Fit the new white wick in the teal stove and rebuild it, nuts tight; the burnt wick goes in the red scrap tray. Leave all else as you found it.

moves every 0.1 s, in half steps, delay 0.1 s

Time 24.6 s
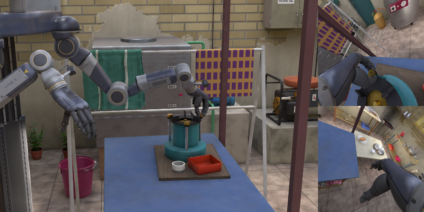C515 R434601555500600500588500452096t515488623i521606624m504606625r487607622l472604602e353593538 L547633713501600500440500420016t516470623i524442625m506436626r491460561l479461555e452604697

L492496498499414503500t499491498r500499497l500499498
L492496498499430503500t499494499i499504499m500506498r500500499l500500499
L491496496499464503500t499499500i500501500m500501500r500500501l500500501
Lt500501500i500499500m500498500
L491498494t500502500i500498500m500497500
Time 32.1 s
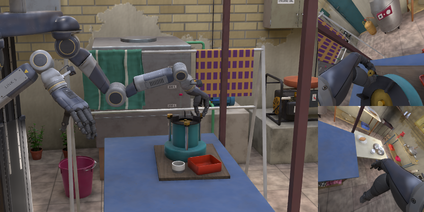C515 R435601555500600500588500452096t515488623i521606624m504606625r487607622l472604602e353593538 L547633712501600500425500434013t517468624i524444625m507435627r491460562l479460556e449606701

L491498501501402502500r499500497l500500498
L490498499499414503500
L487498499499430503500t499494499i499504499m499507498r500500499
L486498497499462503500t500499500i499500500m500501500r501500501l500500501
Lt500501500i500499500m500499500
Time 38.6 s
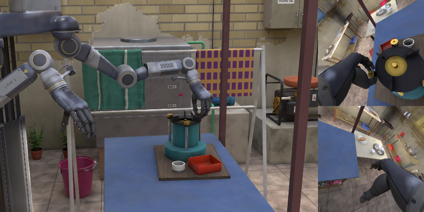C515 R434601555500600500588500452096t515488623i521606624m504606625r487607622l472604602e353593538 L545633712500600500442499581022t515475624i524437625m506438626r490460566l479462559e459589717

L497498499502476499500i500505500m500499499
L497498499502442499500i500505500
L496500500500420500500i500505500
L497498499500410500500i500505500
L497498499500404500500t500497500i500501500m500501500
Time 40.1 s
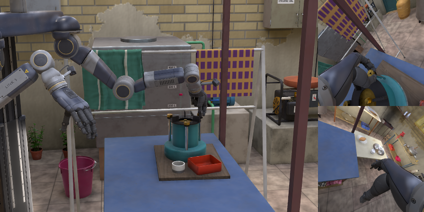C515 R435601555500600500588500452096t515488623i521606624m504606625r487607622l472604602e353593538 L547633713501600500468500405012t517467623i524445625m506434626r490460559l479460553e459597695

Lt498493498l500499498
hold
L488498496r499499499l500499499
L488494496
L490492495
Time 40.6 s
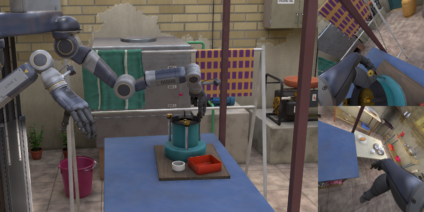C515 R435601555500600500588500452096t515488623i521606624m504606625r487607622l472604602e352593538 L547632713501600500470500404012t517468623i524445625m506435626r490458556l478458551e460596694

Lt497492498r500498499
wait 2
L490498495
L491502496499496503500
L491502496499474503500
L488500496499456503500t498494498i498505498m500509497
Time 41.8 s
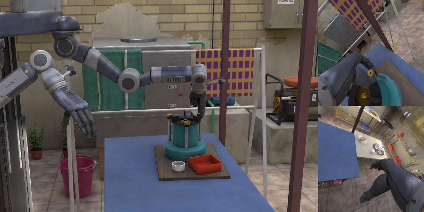C515 R434601555500600500588500452096t515488623i521606624m504606625r487607622l472604602e352593538 L547633713501600500492500400017t517469623i525441626m507432627r490457556l478458551e465588691

L492500495498568504500t499506501i500490499m500496499r500502504l500502504e454564532
L493500497498586501500t499504501i499490499m500497499l500501503
L494500499498598501500t499503501i499491499m500501499r500502507l501502506
L496500500498604501500i498498500r500501504l501500503
L497498499500608500500i499501501r500500504l500500503
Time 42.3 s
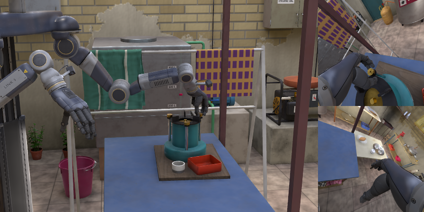C515 R434601555500600500588500452096t515488623i521606624m504606625r487607622l472604602e352593538 L546633712499600500435499424032t516476624i525429625m506428625r490459560l478460554e453603699

L498498501500608500500r500500502l500500502
L498498501500608500500r500500502
L497498502497608499500i500501500r500500502
L497498502497608499500l501500501
L498498501497602499500r500501501
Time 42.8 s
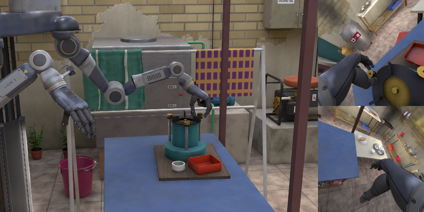C515 R434601555500600500588500452096t515488623i521606624m504606625r487607622l472604602e353593538 L545633712499600501401499516031t516476625i524430626m506430625r490459565l478460558e448606709

L498496501497592499500
L498496501498582501500t499498500i500502500m500501500l500501501
L496496500500556500500t499495500i500506500m500505500
Lt500499500
Li500506500m500505500
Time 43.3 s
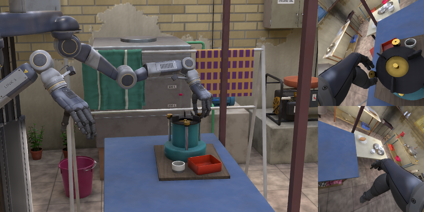C515 R434601555500600500588500452096t515488623i521606624m504606625r487607622l472604602e353593538 L546633712500600501442499581029t515476625i524432626m506431625r490460566l479461560e460589717

Li500506500m500505500
Li500506500m500505500
L497498499500496500500i500506500m500505500
L497498499500472500500i500506500m500505500
L497498499500438500500i500506500m500500499
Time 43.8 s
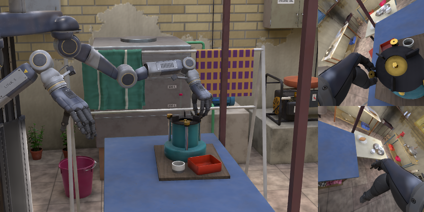C515 R434601555500600500588500452096t515488623i521606624m504606625r487607622l472604602e353593538 L545633712500600501442499582021t515476625i524442626m506439625r490460566l479461560e460589717

L497498499500418500500i500506500m500499500
L496498500500404500500t500492499i499502499m500504499l500500499e450562477
L497498499500396500500t501487497i498504497m500508498r500500498l501500498
L497500499500392500500t501484496i498506496m499511496r500500497l501500497
L497500502500392500500r500500497
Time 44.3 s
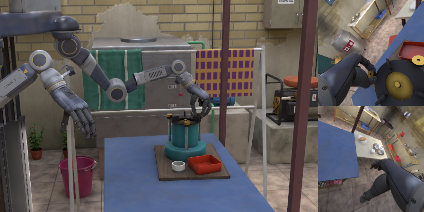C515 R434601555500600500588500452096t515488623i521606624m504606625r487607622l472604602e353593538 L546633712499600500402499517014t515471624i523447626m507437627r490460565l479461559e448605711

L496500500500392500500i499507498m499514495r500500497l501500497
L494500502501392502500r500500497
L491500501501390502500t500490497m500513495r500500497l501499498
L491500501499394503500r500500497l500500498
L490500499499406503500
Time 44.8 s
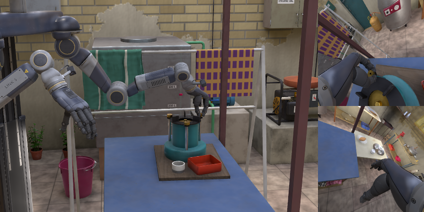C515 R435601555500600500588500452096t515488623i521606624m504606625r487607622l472604602e353593538 L547633712501600500434500425012t516468623i524447625m507435627r490460561l479461555e452604699

L488500496500414504500m498515494r500499497l500500498
L487500494500436504500
L486498492498470504500
L486500492498492504500t498491497m499514494r499499499l500499499
hold
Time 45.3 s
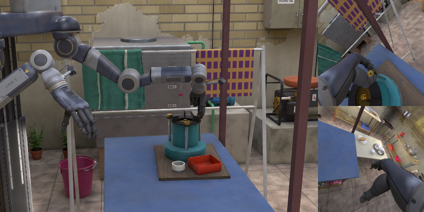C515 R435601555500600500588500452096t515488623i521606624m504606625r487607622l472604602e353593538 L547632713501600500492501400012t517468624i524447626m506436627r491460557l479461552e465588692

L487500491
Lm499514494r500498499l500499499
hold
L487498491
L487494491
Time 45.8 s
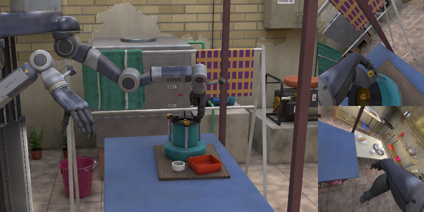C515 R435601555500600500588500452096t515488623i521606624m504606625r487607622l472604602e352593538 L547632713501600501493501400012t517469623i524447626m506436627r490457556l478459551e465588691

L487492491
Lt497490497i498506497m500515493l500499500
hold
hold
L489494493497536502500
L490492492498572504500e452568533
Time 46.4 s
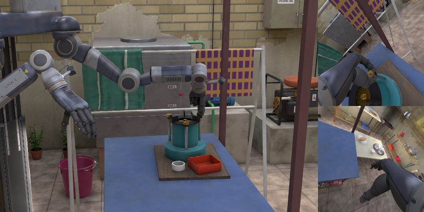C515 R435601555500600500588500452096t515488623i521606624m504606625r487607622l472604602e352593538 L547632713500600501493501400012t516469624i524447625m507437626r490457556l478458551e465588691

L488480496499564503500
L489462498499532503500
L487450491500512500500
L479450478500506500500t497490497i500502500m499513495
L463472460499508503500t502495499i500502500m500502501
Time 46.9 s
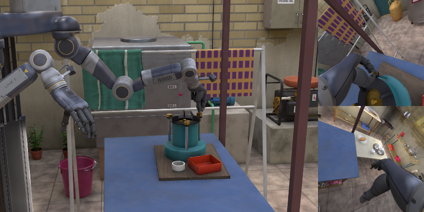C515 R434601555500600500588500452096t515488623i521606624m504606625r487607622l472604602e353593538 L545626712500600500454500411000t514462622i522452623m506447622r490457556l478458551e458598697

L447488442498514501500t501505503i501498502m500495505r500503510l501503509
L432498427500518500500t501503503m500499504
L426498421501518502500t501501502m500501502
L441498440499514503500t501497501m500503500
L470498472t500495500
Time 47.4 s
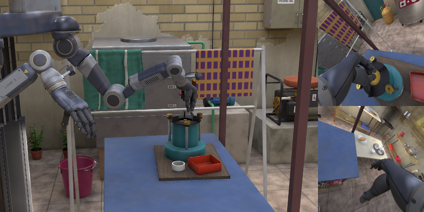C515 R434601555500600500588500452096t515488623i521606624m504606625r487607622l472604602e353593538 L531622695500600500443500418000t515464624i524449625m506448626r490460565l479461559e449608693

Lt500495500
Lt500498500i500501500m500501500
L499498503500500500500t501494498i499504499m500504499r500499499l500500499
L500484504500506500500t501488496i498507498m499506497r500500497l501500497
L503466508500514500500t501487495i498506497r500500497
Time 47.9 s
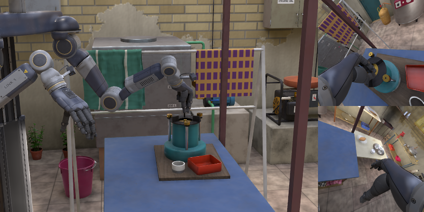C515 R434601555500600500588500452096t515488623i521606624m504606625r487607622l472604602e353593538 L527622692499600500441499419000t515460624i524450626m506450625r490460566l479461560e447609692

L506466513499524498500t500497499i500502499m500501499r500500497l501499497
L511482517499534498500i500501499l500500498
L513494520500538500500t500502500i501497500m501497500l500500499
L513500520500538500500t500511501i501487502m500487501r500500502l500500502
L513502518500536500500t500519501i501480501m501480501l500500504
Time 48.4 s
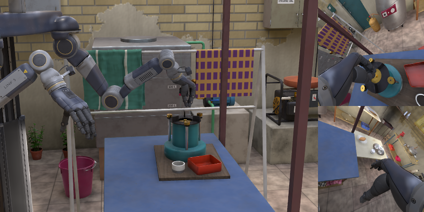C515 R434601555500600500588500452096t515488623i521606624m504606625r487607622l472604602e353593538 L530616695499600500423499437000t515459624i524449625m506450625r490460562l479461556e447609695

L513504518500536500500t500519500i500483500m500480500
L513504520499538498500i499488499r500500502
L513504520499538498500r500500502
L512504519500538500500
L512504519500538500500
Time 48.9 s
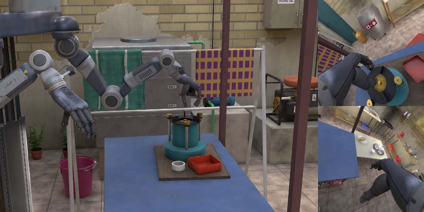C515 R434601555500600500588500452096t515488623i521606624m504606625r487607622l472604602e353593538 L534617700499600500405499468037t515479624i524428626m507427625r490460565l479461560e445609701

L512504519499538498500
L512504519499536498500
L515504519499536498500
L513504518500538500500
L512504519500538500500
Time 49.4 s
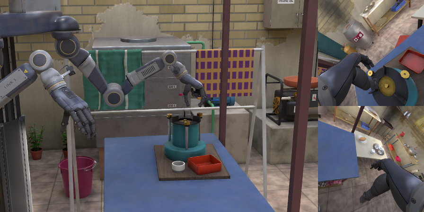C515 R434601555500600500588500452096t515488623i521606624m504606625r487607622l472604602e353593538 L538619705500600500400500503038t515480624i524427626m506426625r490460566l479461560e447607706

L512502519500538500500
L512502519499538498500
L512504519499538498500
L512506519500536500500
L512506519500536500500
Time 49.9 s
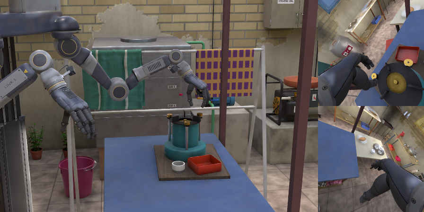C515 R434601555500600500588500452096t515488623i521606624m504606625r487607622l472604602e353593538 L542620710500600500408500539038t515480624i524427626m506426625r490460566l479461560e451602712

L510514515499532498500
L506522510501524497500
L502518506502512499500
L499506503500504500500
hold
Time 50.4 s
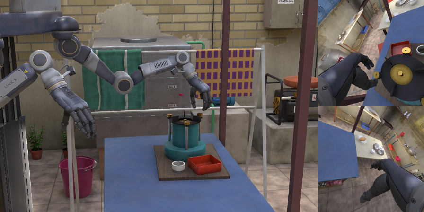C515 R434601555500600500588500452096t515488623i521606624m504606625r487607622l472604602e353593538 L545625714500600500421500561038t515480624i524427626m506426625r490460566l479461560e455596715

hold
hold
hold
L496514498
L496532498t500497500i500503500m500503500
L496536498t500495500m500502500
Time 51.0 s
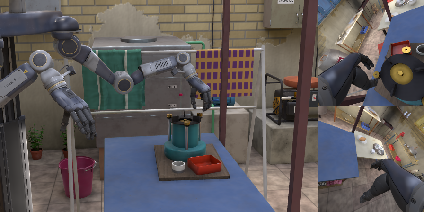C515 R434601555500600500588500452096t515488623i521606624m504606625r487607622l472604602e353593538 L545626714500600500421500561038t515480624i524427626m506426625r490460566l479461560e455596715

L497530499t500497500m500503500
L497516499t500497500i500503500
Lt500501500i500500499m500501500
Lt500501500i500499500
Lt500497500i500505500m500504500
Lt500496500i500504500m500505500
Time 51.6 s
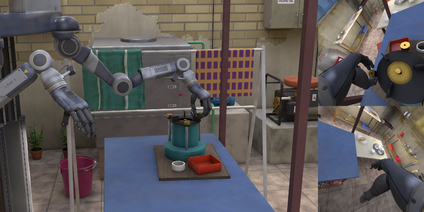C515 R434601555500600500588500452096t515488623i521606624m504606625r487607622l472604602e353593538 L545633713500600500421500561031t515477624i524430625m506430625r490460566l479461560e454598714

Lt500496500i500505500
Lt500496500i500505500m500505500
Lt500496500m500505500
Lt500501500i500505500m500505500
Li500505500m500499500
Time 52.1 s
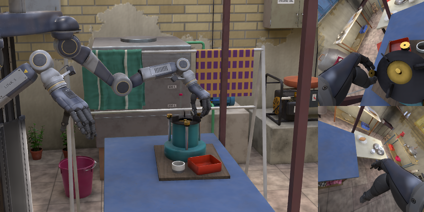C515 R434601555500600500588500452096t515488623i521606624m504606625r487607622l472604602e353593538 L545633713500600500421500561020t515472624i524438626m506436625r490460566l479461560e454598714

Li500506500m500499500
Lt500498500i500501500m500502500
Lt500493499i499502499m500505499r500500499l500500499
L497498502502492499500r500500497l500500497
L497498502502458499500i499503498
L497498499500420500500t500493498i499505498m499504498r500500497e463546479
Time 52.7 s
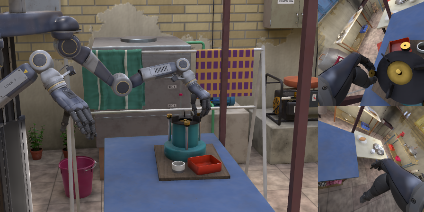C515 R434601555500600500588500452096t515488623i521606624m504606625r487607622l472604602e353593538 L545633713500600500419500559018t515472624i524440626m507437626r490460565l479461559e454598714

L497498499500402500500m499505498r500500497l501499498
L497498502500400500500t501492498m499506498l501499498
L497498502500400500500t501491498i499506498m500507497r500500497l501499498
L496498500500398500500t501490498i499507498r500500497l500500498
L496498500500398500500t500491498l500500498
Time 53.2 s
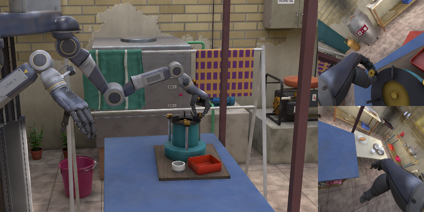C515 R434601555500600500588500452096t515488623i521606624m504606625r487607622l472604602e353593538 L546633713500600500403500477017t515471624i524440625m506437626r490460560l479460555e447608705

L496498500500398500500m500508497r500499498l500500498
L494498502501398502500l500499498
L493498500501404502500
L494498499501440502500r499499499
hold
